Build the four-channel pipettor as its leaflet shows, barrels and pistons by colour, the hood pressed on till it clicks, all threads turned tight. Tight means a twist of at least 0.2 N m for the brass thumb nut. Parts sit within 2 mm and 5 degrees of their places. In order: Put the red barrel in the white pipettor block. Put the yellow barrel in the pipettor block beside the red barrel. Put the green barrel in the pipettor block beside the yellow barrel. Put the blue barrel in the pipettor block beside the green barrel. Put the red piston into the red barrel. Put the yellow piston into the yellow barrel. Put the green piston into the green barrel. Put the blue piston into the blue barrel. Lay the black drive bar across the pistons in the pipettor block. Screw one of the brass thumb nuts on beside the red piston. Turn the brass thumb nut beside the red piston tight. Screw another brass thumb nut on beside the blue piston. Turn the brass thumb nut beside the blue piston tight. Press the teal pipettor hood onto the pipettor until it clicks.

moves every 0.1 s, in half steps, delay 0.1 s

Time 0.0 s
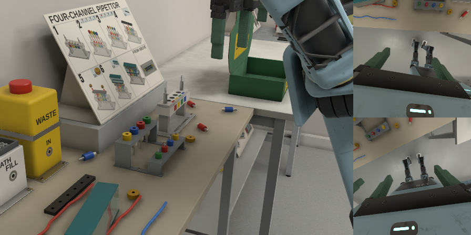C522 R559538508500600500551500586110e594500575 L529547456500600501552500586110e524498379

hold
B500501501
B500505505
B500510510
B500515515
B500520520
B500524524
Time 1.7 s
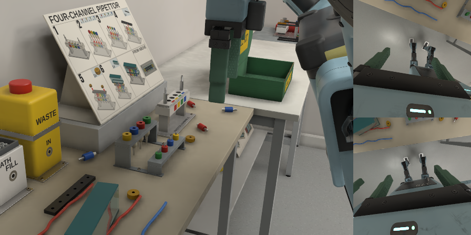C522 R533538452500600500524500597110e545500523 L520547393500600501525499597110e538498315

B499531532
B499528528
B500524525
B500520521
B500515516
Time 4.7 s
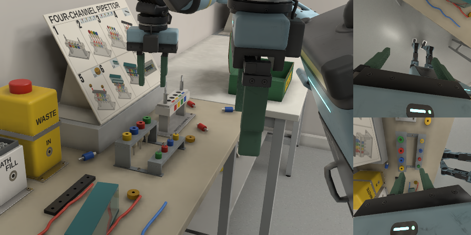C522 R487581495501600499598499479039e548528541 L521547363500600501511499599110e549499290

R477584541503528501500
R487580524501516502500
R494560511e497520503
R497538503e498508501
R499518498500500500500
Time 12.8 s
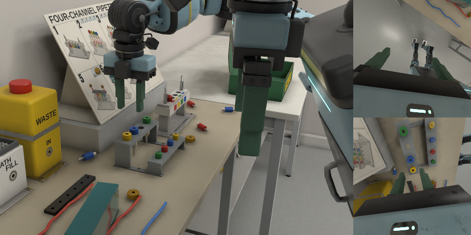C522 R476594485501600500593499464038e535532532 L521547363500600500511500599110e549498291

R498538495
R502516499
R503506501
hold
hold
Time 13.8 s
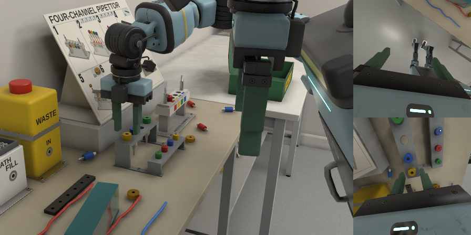C522 R475605483501600500593500464038e533536532 L521547363500600501511500599110e549498291

hold
R500504500
hold
R501500502501500502462
hold
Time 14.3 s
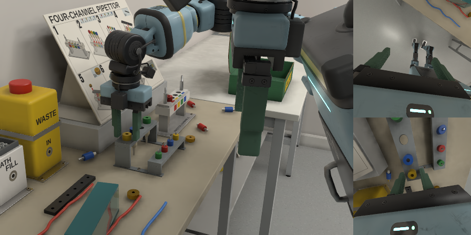C522 R475607483500600500593500464036e533537532 L521547363500600501511500599110e549498291

R500498500500500500500
hold
hold
hold
R500474500
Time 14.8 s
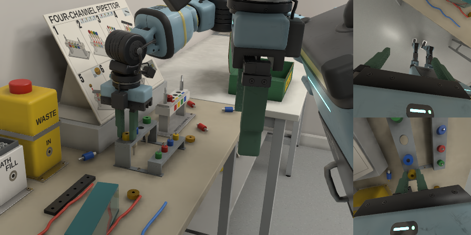C522 R475607483500600500593500464021e533537532 L521547363500600500511500599110e549498291

R500446500e509472500
R499424498e511464499
R500414500e509462496
R500402500e511460495
R500396504e513456494
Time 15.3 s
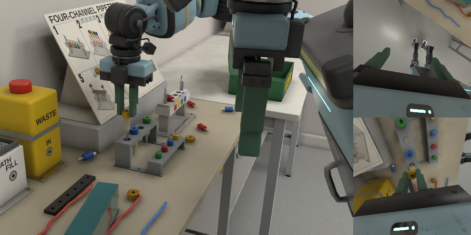C522 R475587483500600500593500464021e536528531 L521547363500600500511500599110e549499291

R510406526
R522426554
R535458581
R540486594
R543500599
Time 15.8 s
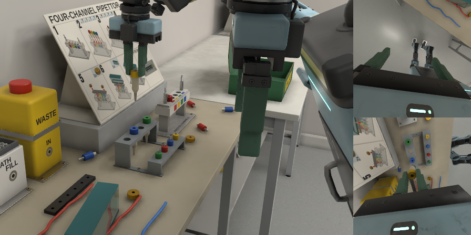C522 R482571499500600500593500464021e547525539 L521547363500600501511499599110e549498290

R543500599e567518546
R546500600
R544500601
R543500599
R543500599
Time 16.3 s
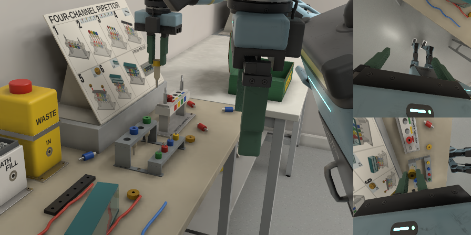C522 R494571526499600500593500464021e565532550 L521547363500600501511499599110e549498290

R541506595
R537518586499500498500
R526546556
R512566525e523518507
R502560505e511512504
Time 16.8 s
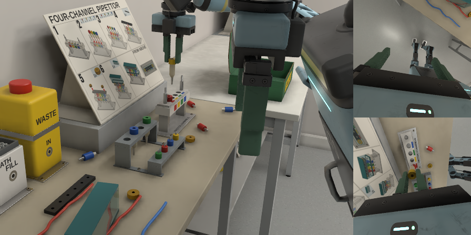C522 R502580544500600499593500464021e576539555 L521547363500600500511500599110e549499290

R500536500
R502518499
R500506500
hold
hold
hold
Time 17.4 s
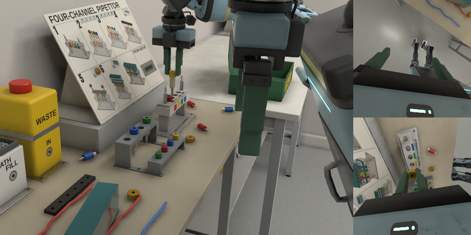C522 R502585544500600500593500464021e577541555 L521547363500600500511500599110e549499291

R499516498
R499532498
R500542500
R500546500
R500548500
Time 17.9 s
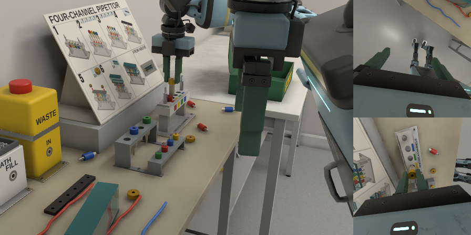C522 R501593544500600500593500464021e577543555 L521547363500600500511500599110e549499291

R502544499
R500534500
R499524498
R499514498
R499508498500500500517
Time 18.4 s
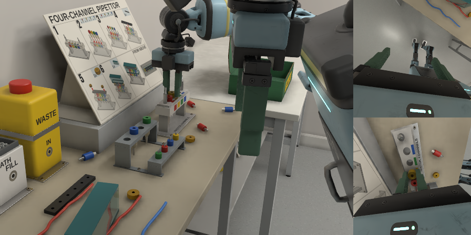C522 R502601544500600500593500464021e578545556 L521547363500600500511500599110e549499291

hold
hold
hold
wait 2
R501476502
R499452498
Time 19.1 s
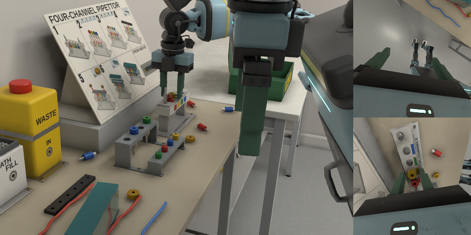C522 R501601543500600500593500464038e578545556 L521547363500600500511500599110e549499291

R491432484
R482430466e476468491
R471452441e461464487
R463482418e448468482
R459500409
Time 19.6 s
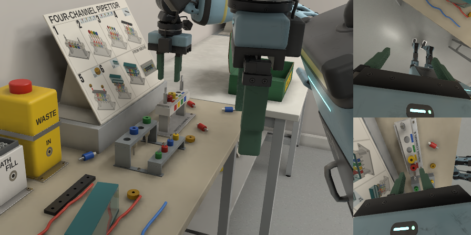C522 R497587534500600500593500464038e570537553 L521547363500600500511500599110e549498291

R457504410
R459518415
R465538424
R476554447501500502500
R487560471e475508489
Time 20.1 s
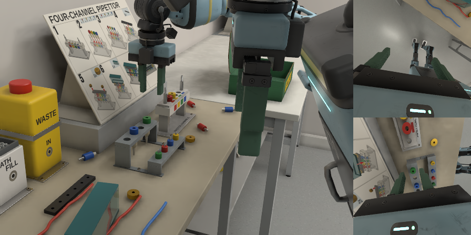C522 R487592512501600500593500464038e554535547 L521547363500600500511500599110e549498291

R495550489
R498532496
R500514500
hold
hold
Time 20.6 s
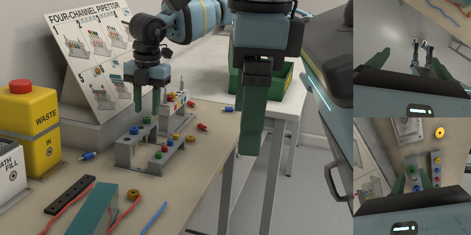C522 R485602509500600500593500464038e553537546 L521547363500600500511500599110e549498291

hold
hold
R501516502
R501530502
R501532502
R501522502
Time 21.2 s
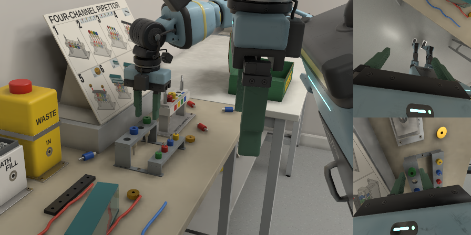C522 R486606510500600500593500464038e552539546 L521547363500600500511500599110e549498290

R500512500
hold
hold
R500498500500500500462
hold
